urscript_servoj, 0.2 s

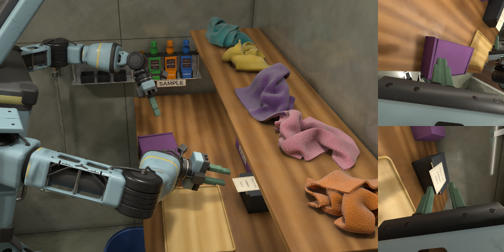R joints 93 35 -104 94 0 -73 19, 657 -235 111, 90 -26 -34, 32 -11 94, 33. L joints 97 40 -85 75 110 -61 17, 605 179 145, 12 -57 -81, -19 -82 54, 0. Torso joints 470. Base. Camera 76 -1160 937, 38 77 -51, 90 -44 1
servoj([1.6146, 0.6151, -1.8204, 1.6372, -0.0046, -1.2722, 0.3229]) # right
rq_move(178) # right
servoj([1.6989, 0.7033, -1.4847, 1.3025, 1.9147, -1.0684, 0.3046]) # left
rq_move(255) # left
set_torso([0.470])
set_base([0.000, 0.000, 0.0000])

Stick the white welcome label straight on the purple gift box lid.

servoj([1.6144, 0.6146, -1.8190, 1.6366, -0.0025, -1.2712, 0.3219]) # right
servoj([1.6989, 0.7030, -1.4844, 1.3015, 1.9154, -1.0688, 0.3036]) # left
rq_move(250) # left
